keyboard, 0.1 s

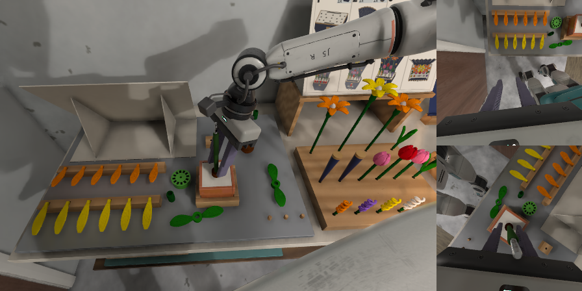R -2 439 309, -24 96 -14, -49 1 87, 38. L -376 230 58, 0 100 0, 98 0 20, 38. Base. Head -22 49. Camera 1333, 0 76 65, 100 0 0

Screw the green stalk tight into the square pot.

R> f4 q5
